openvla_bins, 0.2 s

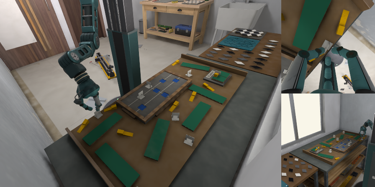R -229 66 708, 6 76 64, -78 -36 51, 24, tips 0 -19 153, 17 10 153, -18 11 153. Base. Camera 563, -7 -77 -64

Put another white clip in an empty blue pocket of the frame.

129 137 136 128 128 128 22 128 132 128 125 126 128 131 126 128 128 128 128
